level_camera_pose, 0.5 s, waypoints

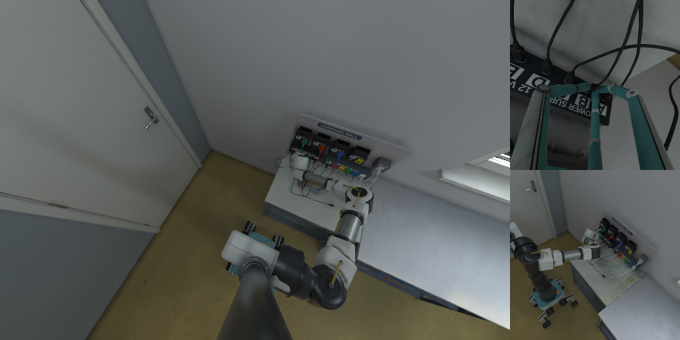R 304 1106 635, 14 78 61, -94 -9 33, 3, tips 0 -15 196, 2 4 199, -4 3 200. Base. Camera 1938, 0 91 42, 100 0 0
R576776409514578561406491533003t500500500i500500500m500500500 B500500500

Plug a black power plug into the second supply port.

R577778409515578561406493533085t500543479i447466456m556467453
